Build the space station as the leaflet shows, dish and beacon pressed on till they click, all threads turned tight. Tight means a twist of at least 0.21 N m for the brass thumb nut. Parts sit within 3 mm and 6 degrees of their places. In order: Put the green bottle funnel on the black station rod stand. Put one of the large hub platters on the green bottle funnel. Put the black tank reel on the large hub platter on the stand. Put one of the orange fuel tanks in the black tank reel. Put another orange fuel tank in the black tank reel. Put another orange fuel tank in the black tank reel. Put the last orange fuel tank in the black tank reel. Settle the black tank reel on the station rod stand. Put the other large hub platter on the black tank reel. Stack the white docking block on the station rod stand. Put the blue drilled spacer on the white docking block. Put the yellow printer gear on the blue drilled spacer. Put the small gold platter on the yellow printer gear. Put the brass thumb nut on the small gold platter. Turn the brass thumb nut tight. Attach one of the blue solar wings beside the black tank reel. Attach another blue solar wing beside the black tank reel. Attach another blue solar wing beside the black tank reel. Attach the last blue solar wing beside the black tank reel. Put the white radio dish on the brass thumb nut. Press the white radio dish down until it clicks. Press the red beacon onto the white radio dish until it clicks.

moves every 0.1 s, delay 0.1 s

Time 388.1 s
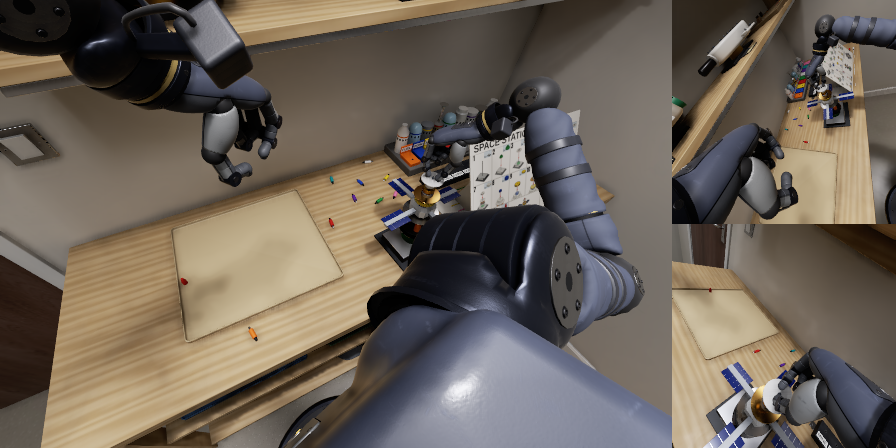C551 R554607370489599488420499560001t515535623i516559625m506543574r490540566l478539560e596596297 L473555313500600501458501409010t518471606i518435608m507457574r490460566l479460559e402528244 E449551

R501520501t500495502
Ri499504501 L501501506499500500500
Rt500494502 L501501506
Rt500493502i499504501
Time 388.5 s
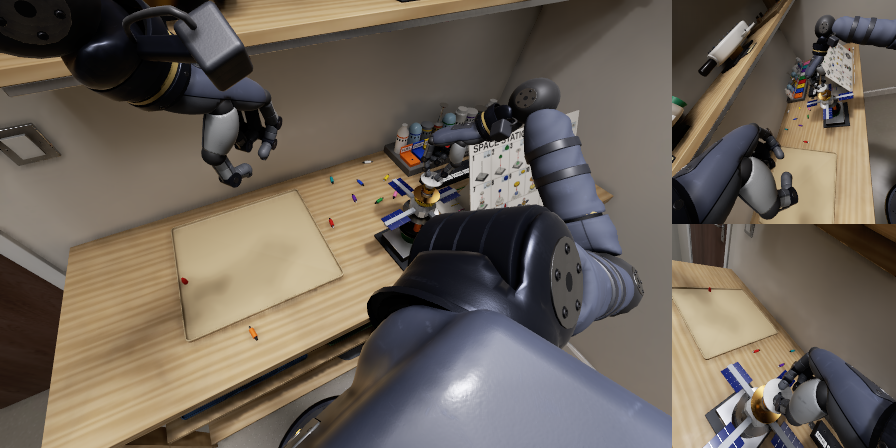C551 R554607371489599489420498560001t515536623i516559625m506543574r490540566l478539560e596597298 L473555313500600501458501409010t518471606i518435608m507457574r490460566l479460559e402528244 E449551

Ri499505501
Rt500492503
R501517501t500494502i499503501
R501510501t500498501i500499500m500500498r500500499l501500499
R500504502t500498501m500500497r500500498l501500498
R500497501t500499500r500500497
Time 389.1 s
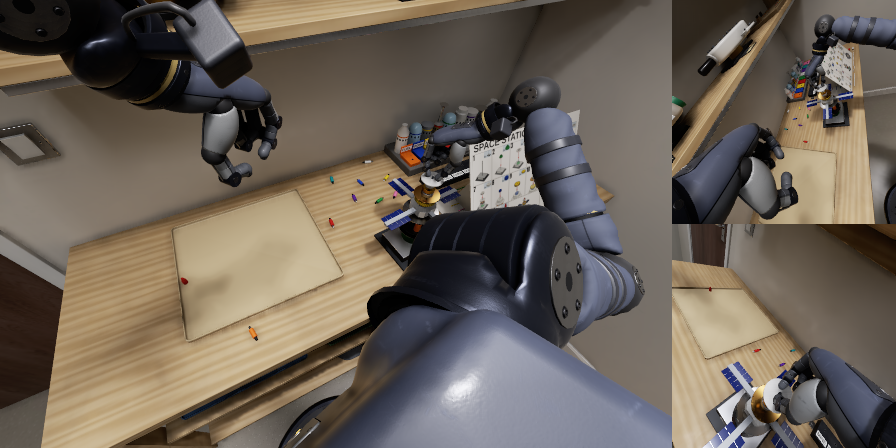C551 R554607370490599488420499560001t515536623i516559625m507544574r490540566l479539559e596596297 L473555313500600500458500409010t518471606i518435608m507457574r490460566l479460559e402528244 E449551

R500495500t500497500i500502500r500500498
R500495499t499488501i499512501m500500501r500500501
Rt500478501i499523501m500500502r500500502l500500502
Rt500477500i499524500r500500502
